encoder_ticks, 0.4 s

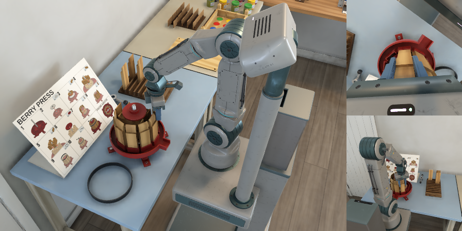R joints 14 -5 9 140 1 45 139, 339 -21 167, 0 0 -100, -57 82 0, 39. Torso joints 456. Base. Camera -96 795 1146, 28 -62 -73, -91 -40 0
2202,1987,2148,3638,2062,2565,3634,39,456,0,0,2048

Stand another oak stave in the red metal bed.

2202,1993,2149,3643,2061,2553,3637,29,456,0,0,2048
